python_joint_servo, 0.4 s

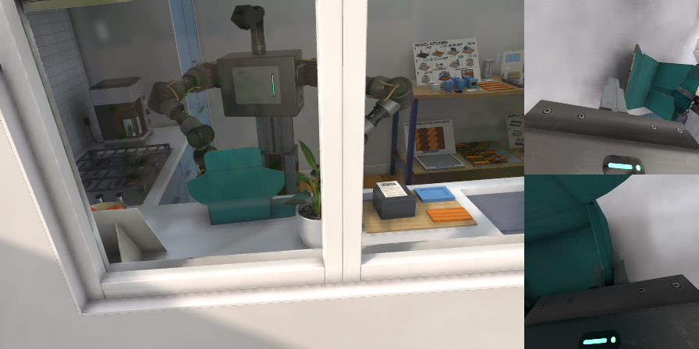R joints 92 8 -124 85 -46 -12 -32, 607 -73 32, 32 11 -94, 33 -94 0, 8. L joints 75 67 -118 121 -11 -24 -36, 464 304 27, 50 -40 -77, 28 -77 58, 0. Torso joints 860. Base. Camera 1764 535 779, -85 -29 -43, -28 96 -9
right.servo_j([1.613, 0.141, -2.172, 1.485, -0.800, -0.205, -0.558])
right.gripper.move(0.008)
left.servo_j([1.306, 1.176, -2.060, 2.105, -0.188, -0.425, -0.637])
left.gripper.move(0.000)
torso.move(0.860)
base.move(0.000, 0.000, 0.000)

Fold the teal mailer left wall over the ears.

right.servo_j([1.610, 0.141, -2.173, 1.481, -0.797, -0.202, -0.561])
right.gripper.move(0.004)
left.servo_j([1.281, 1.137, -2.016, 2.118, -0.125, -0.413, -0.605])
